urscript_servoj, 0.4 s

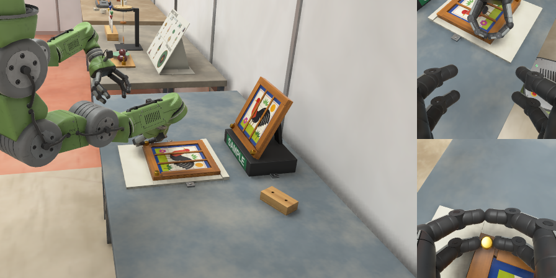R joints -23 9 60 18 69 -88 39, 533 180 837, -4 71 -71, 100 5 0, 0, tips 18 -8 131, 18 5 131, -18 15 131, -18 -15 131. L joints 40 2 90 4 103 -147 45, 494 337 945, 18 -68 -71, -97 -26 0, 70, tips 18 43 145, 18 -43 145, -18 -43 145, -18 42 146. Torso joints 669. Base. Camera -26 -1060 1510, 50 75 -44, 85 -53 7
servoj([-0.4079, 0.1652, 1.0546, 0.3081, 1.2111, -1.5361, 0.6782]) # right
rq_move(255) # right
set_thumb([0.018, -0.008, 0.131]) # right
set_index([0.018, 0.005, 0.131]) # right
set_middle([-0.018, 0.015, 0.131]) # right
set_ring([-0.018, -0.015, 0.131]) # right
servoj([0.7012, 0.0347, 1.5667, 0.0741, 1.7897, -2.5579, 0.7826]) # left
rq_move(114) # left
set_thumb([0.018, 0.043, 0.145]) # left
set_index([0.018, -0.043, 0.145]) # left
set_middle([-0.018, -0.043, 0.145]) # left
set_ring([-0.018, 0.042, 0.146]) # left
set_torso([0.669])
set_base([0.000, 0.000, 0.0000])

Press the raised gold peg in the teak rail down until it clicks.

servoj([-0.4092, 0.1584, 1.0756, 0.3097, 1.2131, -1.5493, 0.6954]) # right
set_thumb([0.018, -0.007, 0.129]) # right
set_index([0.018, 0.000, 0.129]) # right
set_middle([-0.018, 0.010, 0.129]) # right
set_ring([-0.018, -0.010, 0.129]) # right
servoj([0.7014, 0.0335, 1.5679, 0.0741, 1.7900, -2.5582, 0.7826]) # left
set_thumb([0.018, 0.043, 0.146]) # left
